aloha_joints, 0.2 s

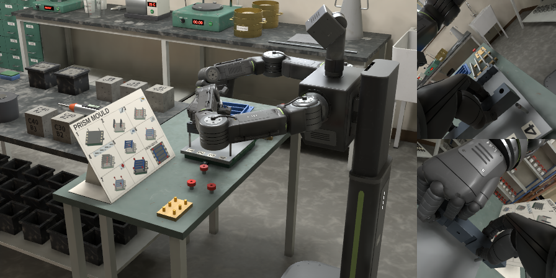R joints 91 13 -92 72 113 -57 -39, 544 83 934, 2 0 -100, -1 100 0, 14, tips 14 26 105, 21 53 105, 8 53 105, -8 35 48, -18 35 43. L joints 83 49 -82 113 103 -60 -29, 444 78 933, 2 -1 -100, -2 100 -1, 14, tips 12 -22 104, 18 -49 106, 6 -49 106, -9 -36 47, -18 -36 43. Torso joints 655. Base. Camera -494 1892 1815, 44 -80 -41, -88 -48 -1
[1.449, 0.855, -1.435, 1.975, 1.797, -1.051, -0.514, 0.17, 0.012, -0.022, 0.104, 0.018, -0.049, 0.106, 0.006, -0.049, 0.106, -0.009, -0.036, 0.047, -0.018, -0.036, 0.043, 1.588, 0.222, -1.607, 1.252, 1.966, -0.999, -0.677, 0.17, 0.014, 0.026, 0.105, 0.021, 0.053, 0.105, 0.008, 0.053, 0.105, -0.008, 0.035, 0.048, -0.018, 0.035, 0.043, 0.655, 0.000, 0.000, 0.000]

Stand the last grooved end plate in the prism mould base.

[1.454, 0.879, -1.428, 1.975, 1.819, -1.067, -0.536, 0.01, 0.015, -0.059, 0.087, 0.016, -0.030, 0.097, 0.004, -0.031, 0.096, -0.009, -0.036, 0.046, -0.018, -0.036, 0.043, 1.596, 0.198, -1.602, 1.239, 1.963, -0.999, -0.663, 0.00, 0.019, 0.062, 0.085, 0.017, 0.035, 0.097, 0.004, 0.034, 0.095, -0.009, 0.036, 0.047, -0.018, 0.035, 0.043, 0.655, 0.000, 0.000, 0.000]
